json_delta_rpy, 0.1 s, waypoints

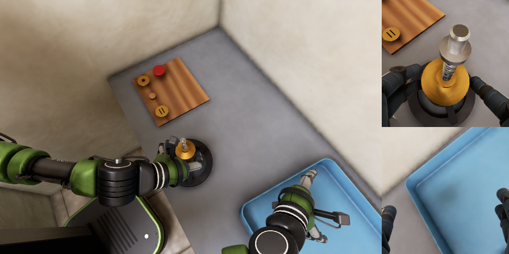R 655 -432 972, 57 -36 -74, -69 -69 -21, 126, tips 0 -75 146, 12 74 147, -12 74 147. L 515 -112 942, 59 32 -74, 47 -88 0, 61, tips 0 40 146, 12 -38 147, -12 -38 146. Base. Camera 428 -285 1522, 24 34 -91, 75 -66 -5

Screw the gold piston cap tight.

{"right": {"position": {"x": -0.1, "y": 0.4, "z": 0.2}, "rotation": {"roll": -0.1, "pitch": 0.2, "yaw": -0.1}}, "left": {"rotation": {"roll": 0.1, "pitch": 0.0, "yaw": -0.6}, "grip": 0.46, "thumb": {"thumb_x": 0.0, "thumb_y": -2.6, "thumb_z": 0.0}, "index": {"index_x": 0.0, "index_y": 2.5, "index_z": 0.0}, "middle": {"middle_x": 0.0, "middle_y": 2.5, "middle_z": 0.0}}, "base": {"forward": -0.6, "left": 0.0, "turn_left": 0.0}}
